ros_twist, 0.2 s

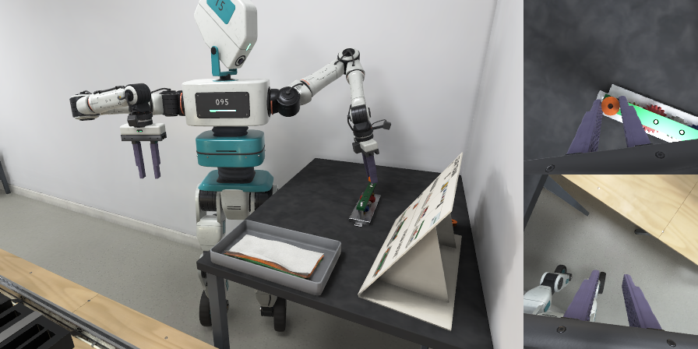R 382 -204 183, 0 -1 -100, 4 -100 1, 40. L 136 567 86, -8 27 -96, 99 15 -4, 29. Base. Camera 1315 287 538, -93 -12 -35, -11 99 -3

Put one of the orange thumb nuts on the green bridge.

right_twist: {linear: {x: 0.000, y: 0.000, z: 0.000}, angular: {x: 0.00, y: 0.00, z: 0.00}}
right_gripper: {position: 0.040}
left_twist: {linear: {x: 0.001, y: 0.000, z: -0.002}, angular: {x: 0.00, y: 0.00, z: -0.70}}
left_gripper: {position: 0.019}
cmd_vel: {linear: {x: 0.000, y: 0.000}, angular: {z: 0.00}}
